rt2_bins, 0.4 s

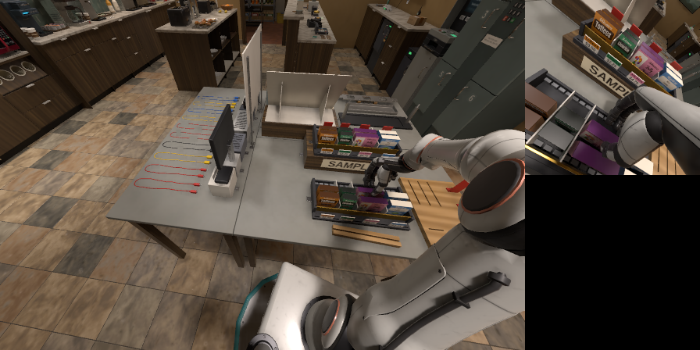R 607 -63 89, -22 -7 -97, 94 26 -23, 36, tips 21 37 176, 34 94 178, 9 95 178, -14 56 91, -30 56 83. Base. Camera 11 188 712, 58 26 -77, 41 -91 0

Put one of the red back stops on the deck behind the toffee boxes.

0 128 128 138 128 128 128 189 128 128 128 128 128 128 128 128 128 129 128 129 128 128 129 128 128 128
